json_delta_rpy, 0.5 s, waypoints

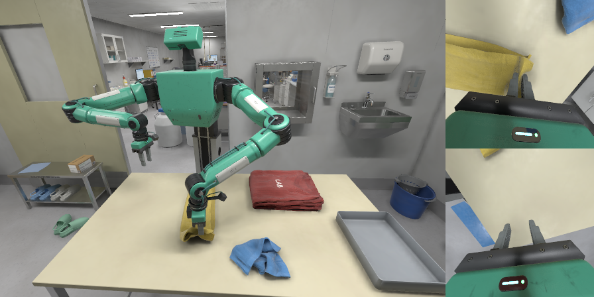R 384 -137 201, 0 1 -100, 100 4 0, 41. L 612 244 61, 0 -1 -100, 94 34 0, 8. Base. Camera 1143 513 679, -87 -27 -42, -28 96 -4

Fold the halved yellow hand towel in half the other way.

{"right": {"position": {"x": -0.2, "y": -0.1, "z": 0.0}}, "left": {"position": {"x": -16.9, "y": -5.9, "z": 21.8}, "rotation": {"roll": 0.5, "pitch": -0.4, "yaw": -0.5}, "grip": 0.05}, "base": {"forward": -0.2, "left": -0.1, "turn_left": 0.0}}
